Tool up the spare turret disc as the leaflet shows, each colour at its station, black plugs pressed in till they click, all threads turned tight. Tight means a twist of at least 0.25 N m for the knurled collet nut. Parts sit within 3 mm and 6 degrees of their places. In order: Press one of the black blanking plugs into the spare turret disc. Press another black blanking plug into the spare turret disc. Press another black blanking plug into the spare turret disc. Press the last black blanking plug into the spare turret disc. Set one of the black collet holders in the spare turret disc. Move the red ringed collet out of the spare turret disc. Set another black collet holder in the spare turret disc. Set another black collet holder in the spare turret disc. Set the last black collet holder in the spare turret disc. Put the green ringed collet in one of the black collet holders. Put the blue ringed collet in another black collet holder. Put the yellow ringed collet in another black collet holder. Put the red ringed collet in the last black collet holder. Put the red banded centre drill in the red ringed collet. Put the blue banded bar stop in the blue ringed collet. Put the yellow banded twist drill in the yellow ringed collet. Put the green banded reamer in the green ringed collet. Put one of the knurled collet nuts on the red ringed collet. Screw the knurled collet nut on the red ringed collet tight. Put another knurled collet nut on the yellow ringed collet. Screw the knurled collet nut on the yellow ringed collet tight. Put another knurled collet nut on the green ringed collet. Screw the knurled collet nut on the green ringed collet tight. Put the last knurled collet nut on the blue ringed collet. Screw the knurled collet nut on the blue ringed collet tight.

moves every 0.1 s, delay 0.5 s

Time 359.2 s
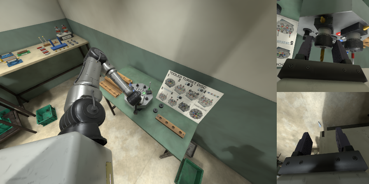C552 R565598140500600500579500439061e517571077 L503661357514582556403500523053e441582371 E575552

L498500499500445501500
L499500498500445500500
L499500498500445500500e501495501
L499500497500445500500
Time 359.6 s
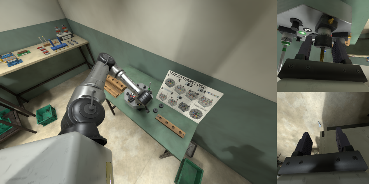C552 R565598140500600500579500439061e517571077 L502661356472582550413500451053e453589372 E575552

L500500498500445500500
L500500498500446500500
L500500498500445500500
L501500498500445500500
